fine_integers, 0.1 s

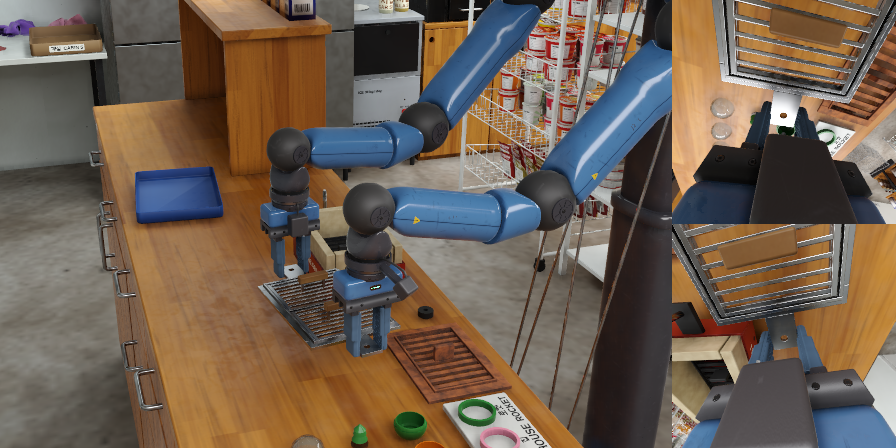R 662 -78 112, 0 0 -100, 100 0 0, 36. L 661 217 113, 0 0 -100, -100 0 0, 36. Base. Camera 1221 1281 839, -39 -83 -40, -90 43 0
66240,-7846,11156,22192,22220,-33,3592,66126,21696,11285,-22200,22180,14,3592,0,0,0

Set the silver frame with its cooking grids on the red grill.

66286,-7790,15376,22207,22180,-8,108,66186,21707,15401,-22208,22202,-15,0,6,0,2
